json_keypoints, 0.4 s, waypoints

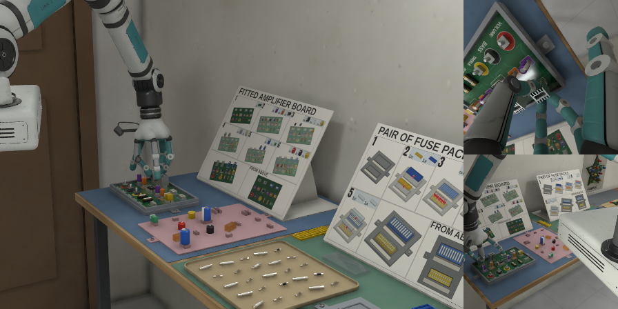R 459 408 43, 4 -14 -99, 97 26 0, 19, tips 0 -18 147, 97 -32 141, 10 15 146, -9 14 147, -93 -30 143. Base. Camera 228 -1583 650, 21 94 -27, 98 -22 0
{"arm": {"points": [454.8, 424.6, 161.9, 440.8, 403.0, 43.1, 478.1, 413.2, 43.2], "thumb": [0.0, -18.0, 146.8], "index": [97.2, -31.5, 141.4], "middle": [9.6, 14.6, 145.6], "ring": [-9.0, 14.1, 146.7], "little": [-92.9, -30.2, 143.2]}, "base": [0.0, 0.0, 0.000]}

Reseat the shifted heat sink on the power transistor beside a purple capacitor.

{"arm": {"points": [459.2, 415.5, 161.3, 447.9, 401.8, 42.0, 471.2, 408.9, 41.5], "thumb": [0.0, -8.4, 142.3], "index": [91.2, -29.7, 144.0], "middle": [7.7, 9.3, 143.2], "ring": [-7.0, 5.0, 142.7], "little": [-89.1, -28.5, 144.7]}, "base": [0.2, 0.1, 0.000]}
